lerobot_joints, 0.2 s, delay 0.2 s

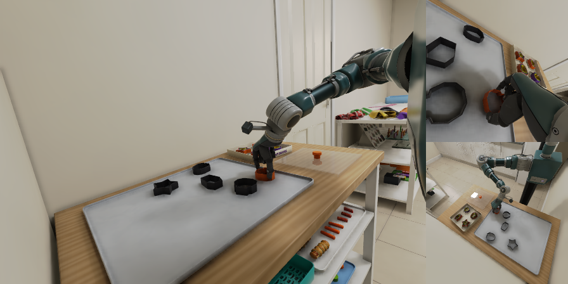R joints 102 71 -120 133 43 -80 105, 441 -266 889, 0 1 -100, 83 -55 -1, 37, tips 15 11 124, 15 82 125, 6 44 71, -10 40 63, -21 39 57. Torso joints 661. Base. Camera 128 314 1147, 65 -73 -21, -75 -65 -12
{"j1.pos": 102.3, "j2.pos": 71.2, "j3.pos": -120.4, "j4.pos": 133.2, "j5.pos": 42.6, "j6.pos": -80.4, "j7.pos": 104.8, "grip.pos": 38, "thumb_x.pos": 15.0, "thumb_y.pos": 11.2, "thumb_z.pos": 124.1, "index_x.pos": 15.3, "index_y.pos": 81.7, "index_z.pos": 125.3, "middle_x.pos": 6.2, "middle_y.pos": 43.8, "middle_z.pos": 71.0, "ring_x.pos": -9.7, "ring_y.pos": 39.9, "ring_z.pos": 62.9, "little_x.pos": -20.6, "little_y.pos": 38.9, "little_z.pos": 57.0, "t1.pos": 661.2, "forward.pos": 0.0, "left.pos": 0.0, "turn_left.pos": 0.0}

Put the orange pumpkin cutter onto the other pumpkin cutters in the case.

{"j1.pos": 105.5, "j2.pos": 72.8, "j3.pos": -117.6, "j4.pos": 134.1, "j5.pos": 47.2, "j6.pos": -82.3, "j7.pos": 100.7, "grip.pos": 22, "thumb_x.pos": 15.2, "thumb_y.pos": 24.0, "thumb_z.pos": 123.1, "index_x.pos": 16.3, "index_y.pos": 69.9, "index_z.pos": 124.4, "middle_x.pos": 6.2, "middle_y.pos": 43.9, "middle_z.pos": 65.9, "ring_x.pos": -9.6, "ring_y.pos": 39.9, "ring_z.pos": 58.0, "little_x.pos": -20.6, "little_y.pos": 39.7, "little_z.pos": 53.0, "t1.pos": 661.2, "forward.pos": 0.0, "left.pos": 0.1, "turn_left.pos": 0.0}
